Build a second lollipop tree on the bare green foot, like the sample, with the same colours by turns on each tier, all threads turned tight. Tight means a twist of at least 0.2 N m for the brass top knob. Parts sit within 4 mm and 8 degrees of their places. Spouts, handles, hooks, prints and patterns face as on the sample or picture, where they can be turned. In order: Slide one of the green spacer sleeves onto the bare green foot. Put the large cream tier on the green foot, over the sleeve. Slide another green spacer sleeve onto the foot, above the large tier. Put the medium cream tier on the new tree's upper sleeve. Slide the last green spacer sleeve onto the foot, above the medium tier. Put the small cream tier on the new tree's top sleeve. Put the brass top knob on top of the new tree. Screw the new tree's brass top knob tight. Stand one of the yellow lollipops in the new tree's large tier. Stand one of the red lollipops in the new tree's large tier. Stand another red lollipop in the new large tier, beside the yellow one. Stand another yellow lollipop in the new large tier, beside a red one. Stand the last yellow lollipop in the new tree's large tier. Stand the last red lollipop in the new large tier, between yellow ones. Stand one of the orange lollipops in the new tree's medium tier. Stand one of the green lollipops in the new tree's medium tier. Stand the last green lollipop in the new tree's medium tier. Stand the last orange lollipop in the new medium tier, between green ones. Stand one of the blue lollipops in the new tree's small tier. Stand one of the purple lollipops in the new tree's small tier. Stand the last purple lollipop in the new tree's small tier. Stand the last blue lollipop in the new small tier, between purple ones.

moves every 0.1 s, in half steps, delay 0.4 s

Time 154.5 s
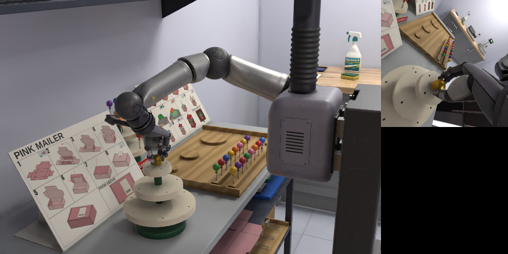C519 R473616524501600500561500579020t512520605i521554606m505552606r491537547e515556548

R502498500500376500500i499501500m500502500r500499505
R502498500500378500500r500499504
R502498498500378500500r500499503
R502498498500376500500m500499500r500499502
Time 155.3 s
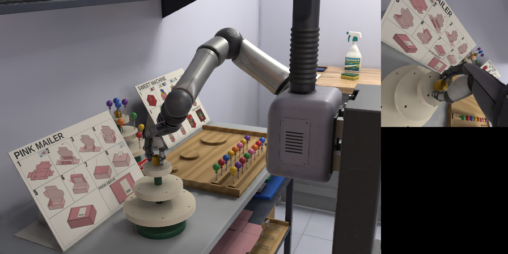C519 R472617524501600500428501570032t513517605i520561605m505562605r492534554e526545565

R500498498498384502500
R498498498500390502500
R498498498500410502500e507560540
R498498496500436502500e497562530
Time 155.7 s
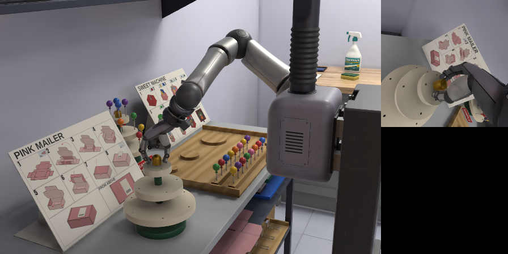C519 R473617524501600500400501499032t513517605i520561605m505562605r492534555e536548582

R500500496500458502500e492566524
R504502490500472500500e484602522
R502500498e484630520
R500500504e490600512
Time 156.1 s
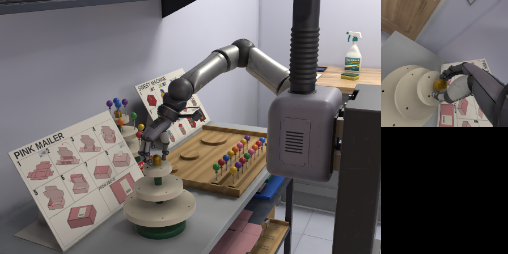C519 R473617524501600500420500440032t513517605i520561605m505562605r492534555e540557592

Re498546504
hold
R500498496
hold
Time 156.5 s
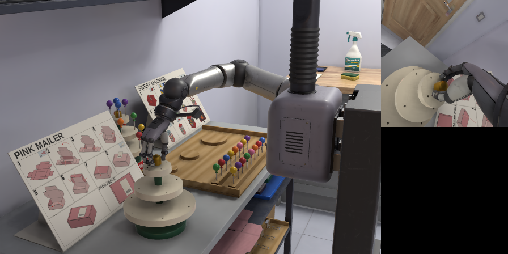C519 R473617523501600500431500428032t513517605i520561605m505562605r492534555e538574596

hold
hold
R502500496500502502500t500505500i500495500m500495500e500508500
R504500496500504502500e500508500
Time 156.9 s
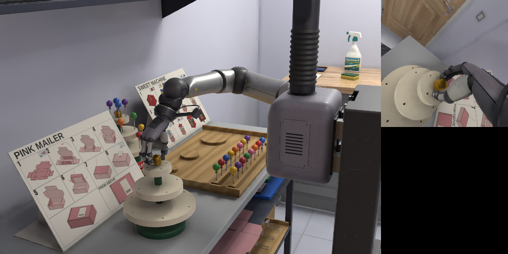C519 R473617524501600500430500428032t513517605i520561605m505562605r492534555e537580597

R504500496500506502500t500505500i500494500m500495500e502504502
R502500498500508500500t500505500i500494500m500495500
R500500496500508500500t500503499i500498499m500499499
R500500496502512500500t501513497i499495498m500495498r500500499
R500500498502536500500t503524491i498490496m499490495r500500497
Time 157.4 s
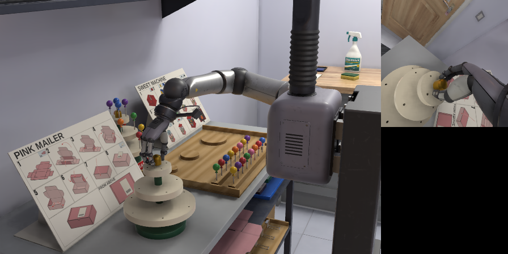C519 R473617524500600500430500429025t513520605i520558606m505558605r492534555e537580597

R500498498500566500500t504531487i498486495m499487494e494480492
R500498498500594500500t504529487
R500498496500614500500t504529487i498484494m500486494r500500498e465468467
R500498496500624502500r500500498
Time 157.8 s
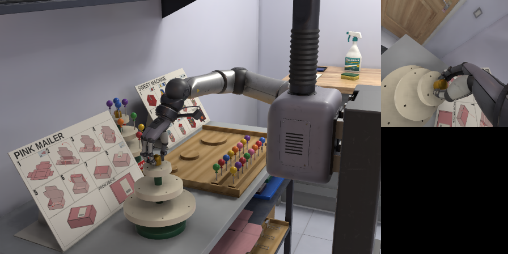C519 R473617524500600500426500433020t512522604i520554605m505555605r492534555e537580597

R498498498500628502500r500500498e437474431
R500498498500628502500t505527488i498485495m500487495r500500498
R500498498500630500500t505526489r500500498e438460407
R500500498500630500500t505525490i498486495m500488495r500501498e452428397
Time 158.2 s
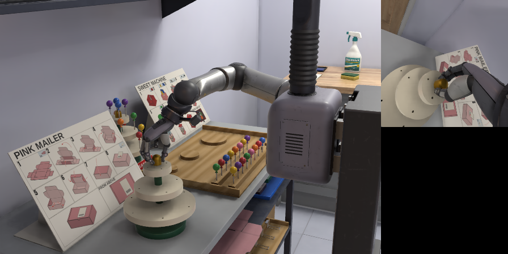C519 R473617524501600501403501478017t511525604i520554605m504554604r492534552e535575594

R500500498500628500500t505524491i498487496r500501498e468408387
R502500498502628500500t505523492i498488496m499489496e482408380
R502500498500630500500t504522492m499490496r500501499e492422378
R502498500500630502500t504521492i498489496r500501499e492450390
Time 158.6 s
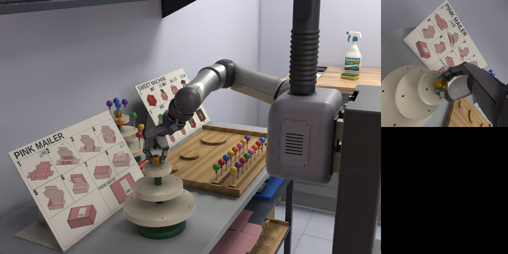C519 R473617524500600500416500554017t511525604i520554605m505554605r492534550e524570581

R502498500500628502500t503520493m499492497
R502498500500618502500
R502498500500604500500t503521493m500491497
R502498500500568500500
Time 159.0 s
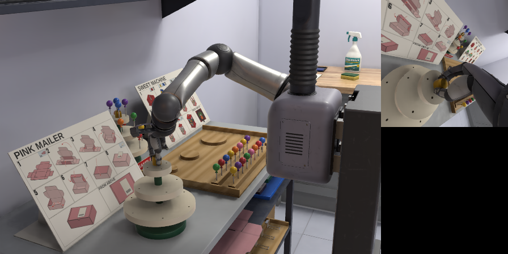C519 R473617524501600500480500598017t513524604i520554605m505554605r492535548e519554560

R502498498500532500500
Rt502515496i498492498m500494498
Rm499495498
Rt502514496
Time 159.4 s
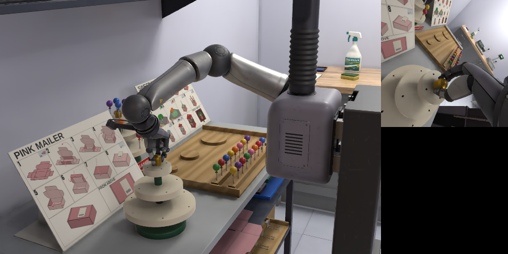C519 R473617524500600500546500589017t513524604i520554605m505554605r492536547e516555549

Rt502511497i499494498m500496498
R502498498500498500500t500504499i500498499m501499499
R502498500500490500500t500499500i500501500m501501500
R502498500500466500500t500498500i500502500m500502500
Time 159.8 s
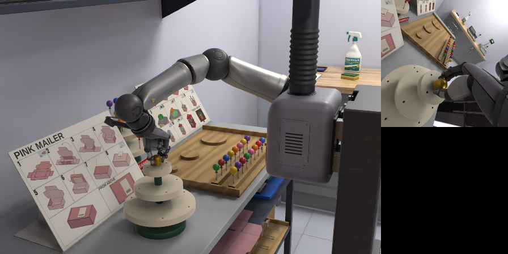C519 R473617524500600500564500577018t513523604i520554605m505554605r492536547e515557548

R502496500500436500500t500497500i500503500m500503500
R502496500500408500500t500496500i500504500m500504500
R502496498500390500500t500495500i500504500m500505500r500499504
R502498498500380500500i500503500r500498505
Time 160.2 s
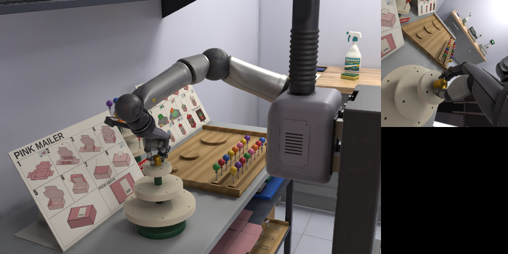C519 R473617524500600500563500578020t513522605i520556605m506555605r492536547e515556548

R502498498500378500500t500498500r500498506
R500498500500378500500r500499504
R500498500500378500500r500500503
R502498498500376500500r500500502
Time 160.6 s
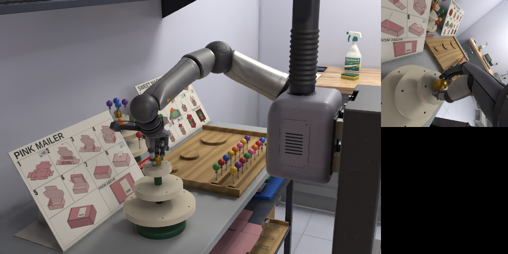C519 R473617524500600500517500598028t513518605i520560605m506559605r492536548e519551552

R502498498500376500500
R502500498500376500500
R502500498500376500500
R500500498500376500500
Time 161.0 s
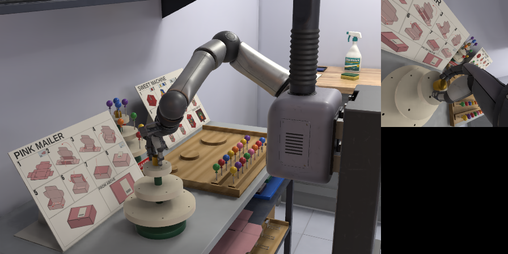C519 R473617524500600500444500583032t513516605i520561605m506561605r492534554e525546564

R500500498500378500500
R500498498500384502500
R498498498500390502500e513564548
R500498488500410502500e491610544
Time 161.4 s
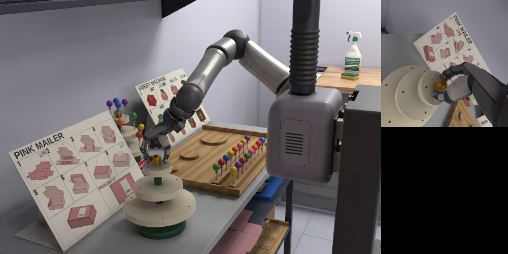C519 R473617524500600500402500519032t513516605i520561605m506561605r492534555e534548580

R500500494500440502500e479662538
R500500504e484640524
Re496582512
R500498504500498500500
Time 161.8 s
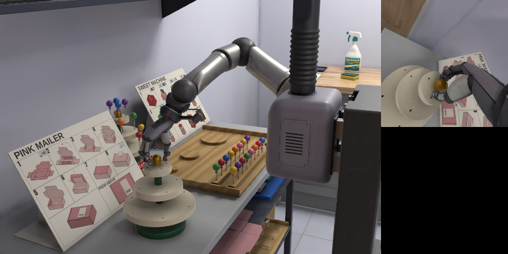C519 R473617524500600500414500449032t513516605i520561605m506561605r492534555e540557592

hold
R500500496
hold
hold
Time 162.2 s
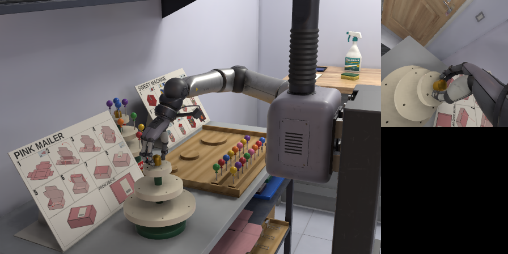C519 R473617524500600500430500428032t513516605i520561605m506561605r492534555e537580597

hold
hold
hold
R500498496502502500500t500505500i500495500m500496500
R500498496502504500500
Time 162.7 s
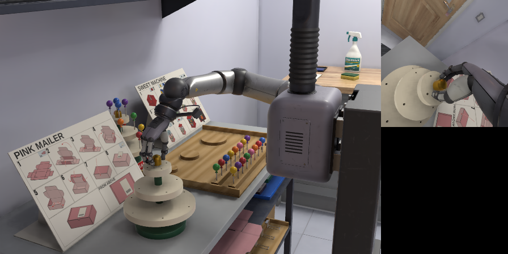C519 R473617524500600500431500428032t513516605i520561605m506561605r492534555e537580597

R500500496502506500500t500505500i500495500m500496500
R502500498500508500500t500505500i500495500m500496500
R502500498500508500500t500499500i500496500m500496500
R500498498500512500500t500499500i500497500m500496500
R500500496500536500500t501512497i499495499m500496499r500500499
R500500498500564500500t502525492i498490496m499491496r500500498
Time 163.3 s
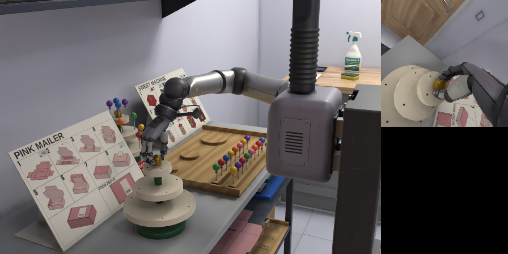C519 R473617524500600500429500429024t513520605i520557605m506558605r492534555e537580596

R502500498500594500500t504532486i498486494m499487493
R500498498500614502500t504529487r500500498e467468467
R498498498500626502500t504528488i498484494m499485493r500500498
R498498498500628502500r500500498
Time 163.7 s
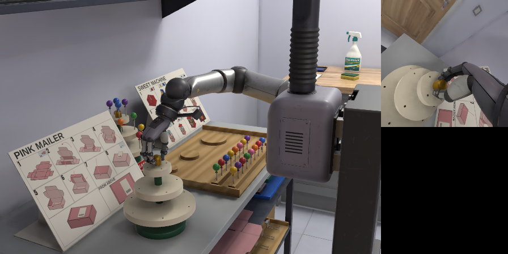C519 R473617524500600500425500434021t513520605i520554606m506555605r492534555e537579596

R500498500500630502500t503527489i497486495r500500498
R500498500500628502500t503525491i497488496m500487495r500500498e442456409
R502498500500628502500t503522492i497489496m501489495r500500498e454432395
R502498500502628502500t502520493m501490496r500501498e470412385
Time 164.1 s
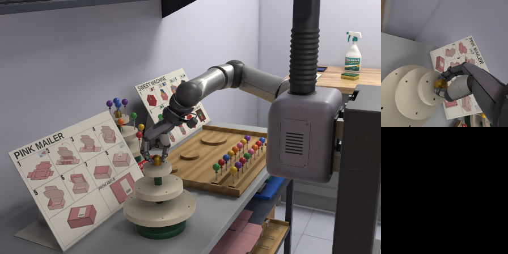C519 R473617524501600501400501497016t512525604i521553605m505555605r492534552e532573591

R504498500502628502500t502519494i498490497r500501498e482412378
R504498500502628502500t502518494i498491497m499491496e490430380
R504498500500628502500t502517494r500501499e490460394
R504498498500628502500t502517495m499491497r500501499e486492416
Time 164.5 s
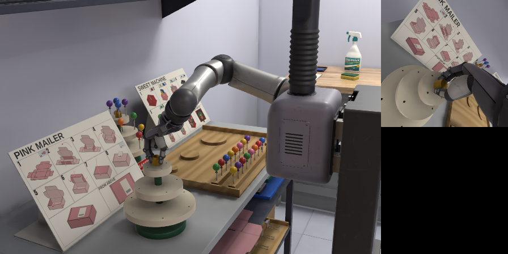C519 R473617524500600500428500569016t512524604i520552605m505554605r492534550e522564575

R504498498498620502500t502518495
R504498498498604502500t502520493i498489496m500490496r500501499
R504498498498568500500
R506498496500532500500
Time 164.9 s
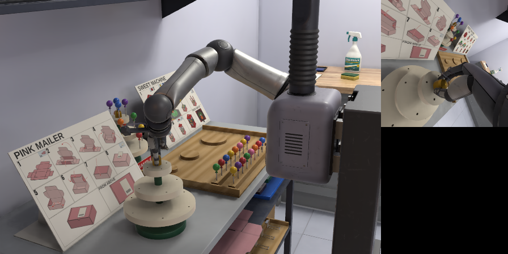C519 R473617524500600501500499600017t513524604i520553605m505554605r492535548e519551554

Rt502519494
hold
R504498496
Rt501518494i499490497m500491496
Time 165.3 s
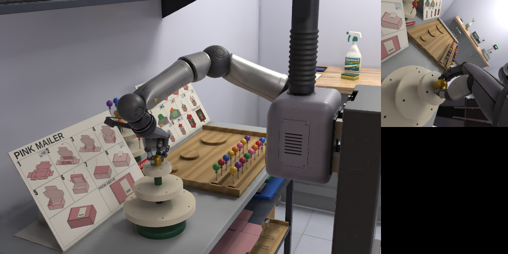C519 R472617524500600500561500579017t513524604i520553605m505555605r492536547e516555547

Rt500514496i499492498m500493497
R504498496500496500500t500505499i499497499m500498499
R504498498500488500500t500499500i499501500m500501500
R504498498500464500500t500498500i500502500m500502500
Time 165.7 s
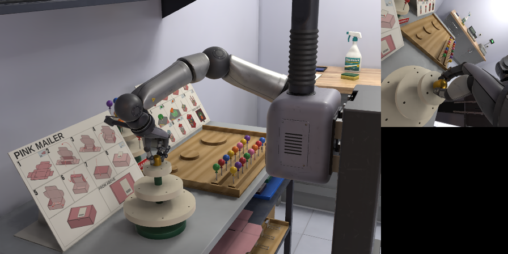C519 R473617524499600501564500576017t513524604i520553605m505554605r492536547e516555547

R504498498500434498500t500497500i500503500m500503500
R502498498500406498500t499496500i500504500m500504500
R502500498500388498500t499495500i500506500m500504500r500499504
R500500500500378500500i500504500m500503500r500497505
R500498500500374500500t500498500m500502500r500498506
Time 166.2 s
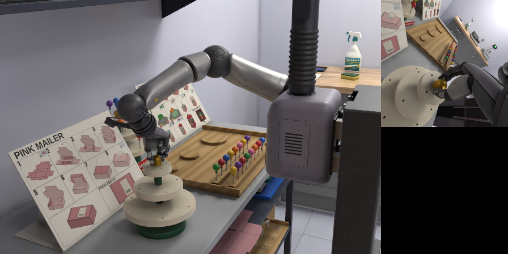C519 R473617524499600501554499584022t514521605i520556606m505556605r492536547e516554547

R500498500500374500500r500499505
R502498498500376498500
R502498498500376498500r500500502
R502498498500376500500
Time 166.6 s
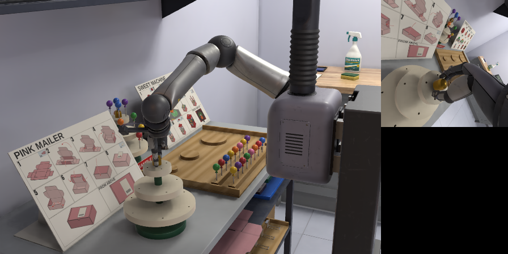C519 R473617524500600501487499599032t513517605i520561606m505561605r492534551e521549553

R502498498500376500500t500501500
R502500498500376500500
R500500498500376500500
R500500498500380500500
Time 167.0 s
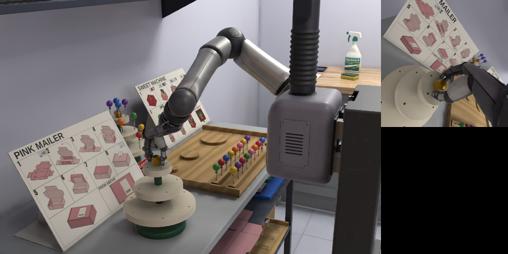C519 R473617524500600500421500561032t513516605i520561606m505561605r492534555e528545567

R500498498500386500500
R498498498500396500500
R498498498500428502500
hold
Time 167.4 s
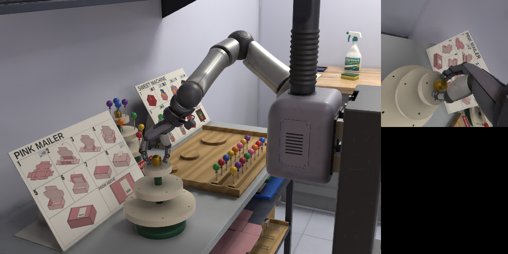C519 R473617524500600500401500488031t513517605i520561606m505561605r492534555e537549584

hold
hold
hold
R500500498500502500500t499504500i500496500m500497500
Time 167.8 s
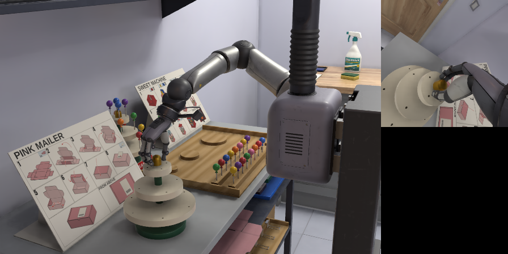C519 R473617524500600500422500437031t513517605i520561606m505561605r492534555e540558592

R500500500500504500500t499506500i500494500m500495500
R500498498500506500500i500494500m500495500
R500498498500508500500t500505500i500494500m500495500
R500498498502508500500t500500499m500495500
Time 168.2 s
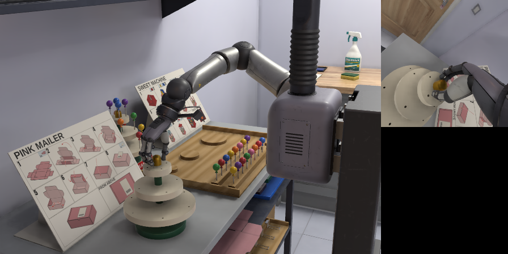C519 R473617524500600500424500435031t513517605i520561606m505561605r492534555e540559593

R500500498502512500500t501509497i499495498m500497498
R500500498500536500500t502518494i499492497m500494497r500500498
R500500498500564500500t503523492i498491496m499492496e497458472
R500498498500592500500t503523492i498490496m499491496r500500497
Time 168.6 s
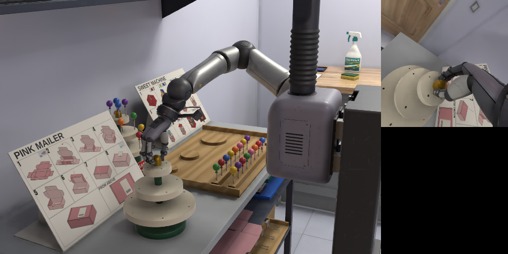C519 R473617524500600500421500438021t512522605i520555606m505556605r492534555e540558592

R500498498500610500500t503523492i498489496m499490496
R498498498500622502500r500500498
R498498498500626502500t503524491i498487496m500489496r500500498e454462411
R498498500500628504500t503527489i498486495m500488495r500500498
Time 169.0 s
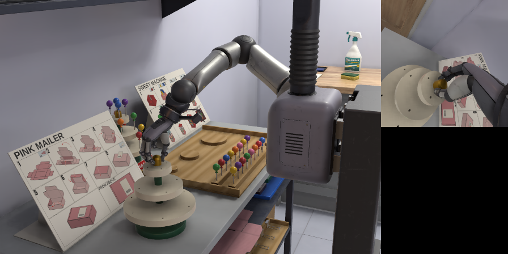C519 R473617524500600501408501461018t512524604i520554605m505555605r492534553e540553590

R500498500500628502500t503524491i498488496m501490496r500500498
R500498500500630502500t503525489i498487495m501489495r500501498
R500498500500630502500t503526489r500501498
R502498500500628502500t503525490i498488496
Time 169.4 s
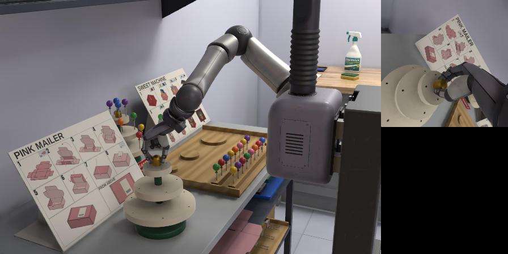C519 R473617524501600501406500534017t512524604i520554605m504555605r492534551e535544576

R502498500500628502500r500501499
R502498500500626500500t504524491i498489496m499489495r500501499
R502498498500626500500t504523492m499490496
R502498498500618500500t503522492r500501499
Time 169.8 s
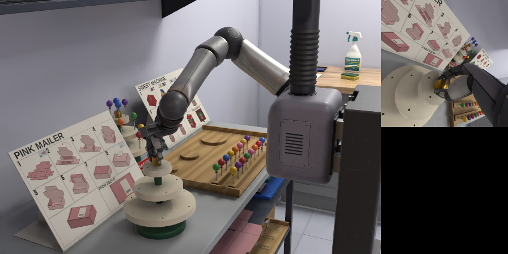C519 R473617524500600500451500587017t512524604i520553605m506555605r492535549e526544559

R504498498500606502500
R504498498502572500500t503521492
R504498498502536500500
hold
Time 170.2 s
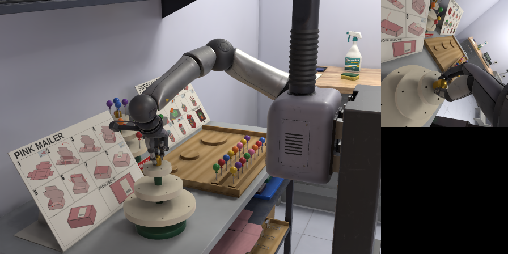C519 R473617524500600500538500593017t512525604i520554605m505555605r492536547e519550549

hold
hold
R502498498500496500500t501512496i499494498m500494498
R502498498500490500500t500501500i500499500m500499500
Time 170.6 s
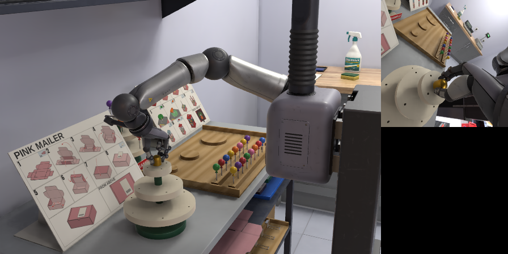C519 R473617524500600501571499570017t512525604i520554605m505555605r492537547e516556546

R502498498500464500500t500499500i500501500m500501500
R502498498500436500500t500498500i500502500m500503500
R502498498500408500500t499497500i500503500m500504500
R502498500500390500500t499494500i500506500m500505500r500499502
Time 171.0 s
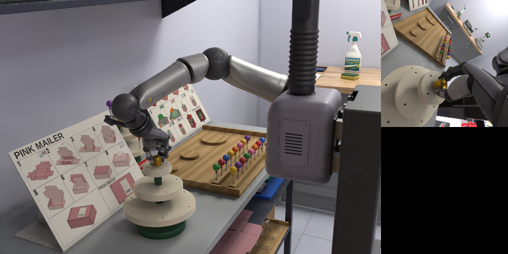C519 R473617524500600501571499570018t513524604i520554605m505555605r492537547e516556546

R502498500500380500500m500503500r500498505
R500498500500378500500t500497500i500503500r500498505
R500498500500376500500r500498505
R500498498500376498500r500499504
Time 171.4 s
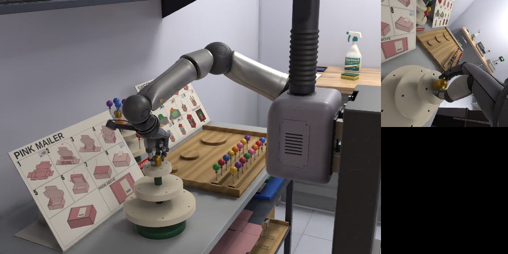C519 R473617524500600501536499593025t513521604i520557605m505559605r492536547e517552547

R502498498500376498500r500500503
R502498498500378498500
R502498498500378500500r500500501
R502500498500378500500
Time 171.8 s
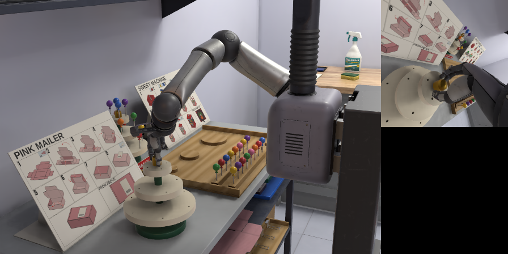C519 R472617524499600500460499592032t512517604i520561605m505561605r492534553e523545556

R502500498500376500500
R502500500500378500500
R500498500500384500500
R498498498500390500500
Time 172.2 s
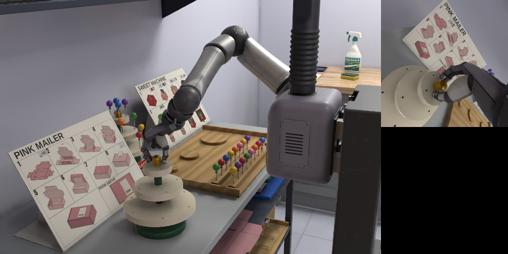C519 R473617524500600500408500538032t512517604i520561605m505561605r492534555e532544572

R498498496500406502500e505566544
R498498496500426502500e495580538
R500500498500452502500e487608536
R500500500e488594526
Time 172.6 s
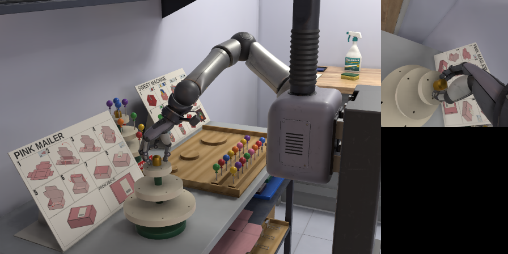C519 R473617524501600501406501465032t512517604i520561605m505561605r492534555e540551587

R500500502500492500500
hold
hold
hold
